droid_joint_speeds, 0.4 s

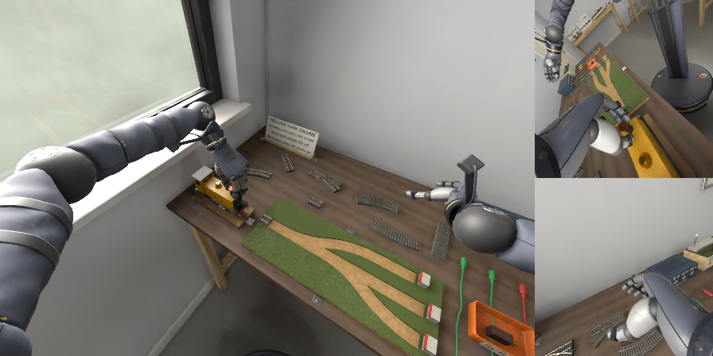R joints 17 85 -36 134 12 -74 155, 497 -400 188, 74 20 -64, 26 -97 0, 76, tips 15 1 125, 21 92 125, 4 93 126, -12 93 121, -27 94 107. L joints 83 23 -93 58 124 -87 -99, 561 103 117, 0 1 -100, 66 75 1, 22, tips 15 -28 125, 24 -65 125, 6 -65 125, -10 -40 64, -22 -39 57. Torso joints 746. Base. Camera 132 -2 609, 70 0 -72, 0 -100 0

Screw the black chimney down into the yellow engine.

[0.00, 0.00, 0.00, -0.01, 0.00, 0.02, 0.00, 0.20, 0.000, 0.000, 0.000, 0.000, 0.000, 0.000, 0.000, 0.000, 0.000, 0.000, 0.000, 0.000, 0.000, 0.000, 0.000, 0.16, 0.61, -0.30, 1.06, -0.37, 1.47, 2.07, 0.78, 0.000, 0.000, 0.000, 0.000, 0.000, 0.000, 0.000, 0.000, 0.000, 0.000, 0.000, 0.002, 0.001, 0.000, 0.002, 0.000, 0.000, 0.000, 0.000]
